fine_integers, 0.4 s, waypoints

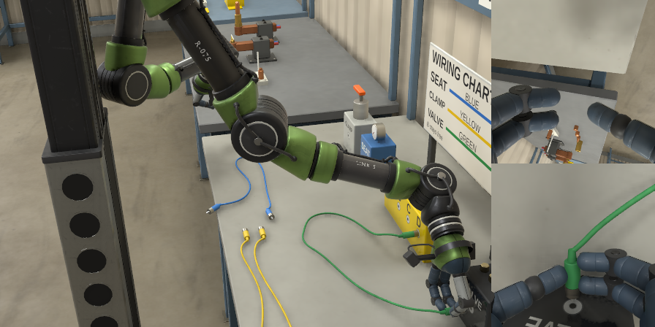R 558 -455 48, -2 -29 -96, -6 96 -28, 7, tips 0 -13 129, 12 12 130, -12 11 129. L 236 483 133, 28 47 -83, -96 19 -22, 23, tips 0 21 129, 12 -19 130, -12 -19 130. Base. Camera 93 -1339 849, 10 89 -45, 99 -14 -5
55820,-45471,4844,811,-30753,4476,749,0,-1311,12935,1151,1197,12967,-1152,1099,12950,23639,48326,13339,-16994,19355,2357,2319,0,2097,12940,1151,-1931,13027,-1152,-1932,13027,0,0,0

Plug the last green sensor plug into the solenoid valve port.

57432,-45499,4844,854,-30769,4439,0,0,-517,12529,1151,309,12469,-1151,354,12558,23558,48363,13329,-16992,19349,2353,2319,0,2002,12863,1152,-2010,13046,-1152,-2010,13046,-9,58,-6
